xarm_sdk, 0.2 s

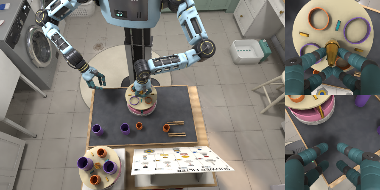R 403 -138 167, 19 49 -85, 93 -36 0, 14, tips 19 -15 131, 19 15 131, -19 15 131, -19 -15 131. L 423 112 179, 1 -2 -100, -44 90 -2, 15, tips 18 15 131, 19 -17 131, -19 -5 127, -19 6 127. Base. Camera 886 197 1034, -47 -8 -88, -15 99 -1
right.set_servo_cartesian([403.4, -138.1, 166.7, 179.9, -31.8, 69.1])
right.set_gripper_position(104)
right.move_thumb(18.6, -14.8, 130.6)
right.move_index(18.6, 15.1, 130.7)
right.move_middle(-18.6, 14.8, 130.9)
right.move_ring(-18.6, -14.5, 131.0)
left.set_servo_cartesian([423.0, 111.7, 179.3, -178.9, 0.2, -153.6])
left.set_gripper_position(116)
left.move_thumb(18.3, 14.8, 130.8)
left.move_index(18.6, -16.6, 130.9)
left.move_middle(-18.6, -5.5, 127.3)
left.move_ring(-18.6, 5.6, 127.4)
base.move(0.0, 0.0, 0.0)

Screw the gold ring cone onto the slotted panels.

right.set_servo_cartesian([403.4, -138.1, 166.6, 179.9, -31.8, 69.1])
right.set_gripper_position(105)
right.move_thumb(18.6, -15.0, 130.6)
right.move_index(18.6, 14.8, 130.7)
right.move_middle(-18.6, 15.4, 130.9)
right.move_ring(-18.6, -15.3, 131.0)
left.set_servo_cartesian([425.1, 100.2, 179.0, -178.9, 0.1, -187.9])
left.set_gripper_position(5)
left.move_thumb(18.2, -0.3, 124.8)
left.move_index(18.6, 9.2, 118.0)
left.move_middle(-18.6, 7.0, 120.9)
left.move_ring(-18.6, -6.9, 121.1)
base.move(-0.1, -0.1, 0.0)
